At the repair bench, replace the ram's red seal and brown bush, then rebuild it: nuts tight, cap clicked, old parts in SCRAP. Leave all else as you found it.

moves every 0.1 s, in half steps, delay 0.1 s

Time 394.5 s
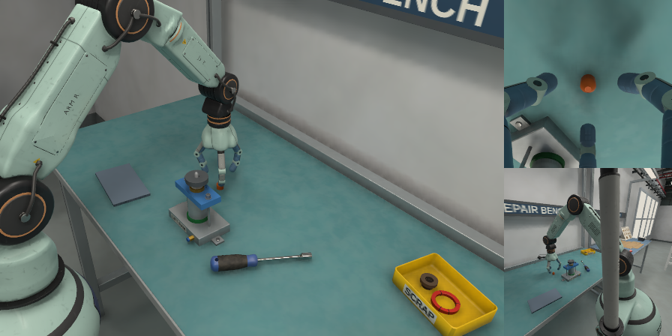C534 R486671496500600501593500464067t500458647i536520647m464521647e445551443

R502530499t500512500i490494500m511494500
R501530502t500503499i496498499m504498499
R500526500t500508497i490494496m510494496
R500520500t500503499i497498499m504498499
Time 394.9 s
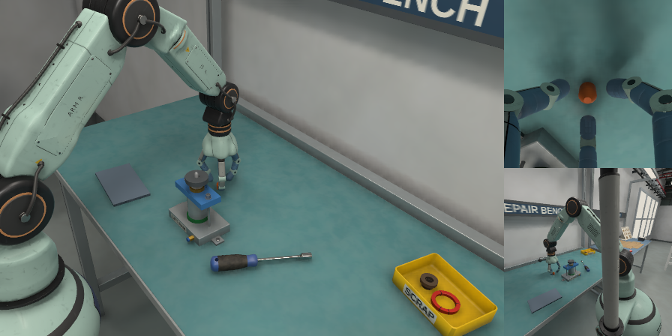C534 R486677496500600500593500464042t500471646i525514646m475514646e447554446

R500510500t500508498i491495497m509495497
Rt500498502i503502502m497502502
Rt500501500i497498500m503498499
Rt500496502i505503502m495503502
Rt500504501i498499501m502499501
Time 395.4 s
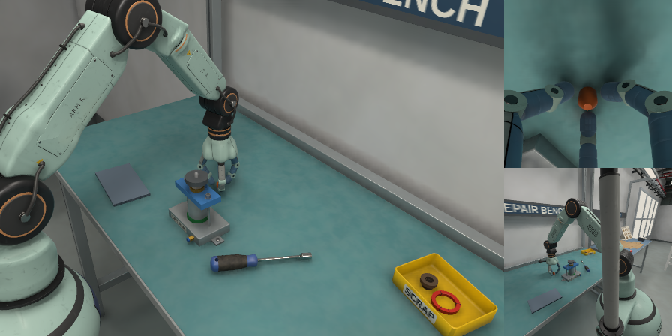C534 R486679496500600501593500464031t500475646i520511645m481511645e448556446

Rt500510501i492496502m507496502
Rt500512500i491495501m509495501
Rt500503500i498499500m502499500
Rt500507497i491495495m509494495
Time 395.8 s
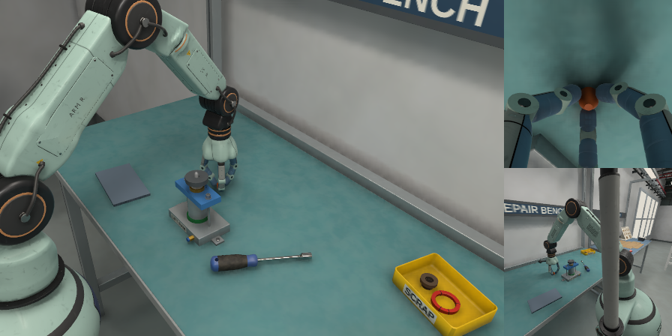C534 R486679496500600501593500464018t500484647i515509647m485509647e448556446

R500502500t500516491i480488486m520488486
Rt500524485i471483478m529483478
Rt500524485m529484478
R500496500t500523486
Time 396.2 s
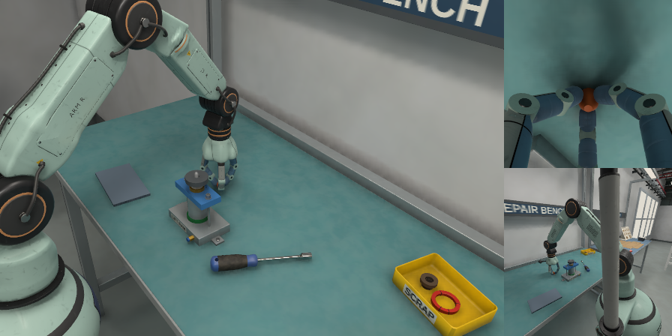C534 R486679496500600501593500464014t500486645i513508645m487507645e448556447

R500484500t500522487
R499470498
R498450496
R497434495
